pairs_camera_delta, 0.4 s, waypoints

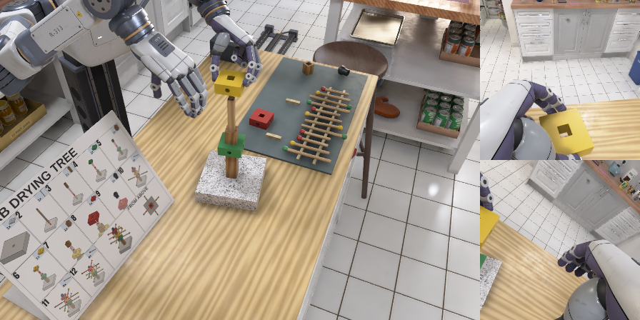R -120 -120 834, -1 71 71, 91 30 -29, 80, tips 15 -1 124, 21 95 125, 4 94 125, -12 95 122, -28 94 107. L -18 -183 950, -15 98 13, -97 -17 16, 55, tips 15 -10 124, 23 -80 125, 6 -80 125, -11 -43 56, -22 -42 51. Base. Camera 882, 1 -71 -70

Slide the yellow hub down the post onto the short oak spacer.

R: position x=+0 y=-1 z=+0 grip=+1 thumb thumb_x=+1 thumb_y=+0 thumb_z=-1 index index_x=+0 index_y=+0 index_z=+0 ring ring_x=+0 ring_y=-1 ring_z=+0 little little_x=+0 little_y=+1 little_z=+0 | L: position x=-1 y=+6 z=-2 rotation rx=+0.0 ry=-1.3 rz=-1.3 grip=-14 thumb thumb_x=+1 thumb_y=-15 thumb_z=-2 index index_x=+0 index_y=+7 index_z=-1 middle middle_x=+0 middle_y=+7 middle_z=-2 ring ring_x=+0 ring_y=+0 ring_z=+0 little little_x=+1 little_y=+1 little_z=+1 | base forward=+0 left=+0 turn_left=+0.0
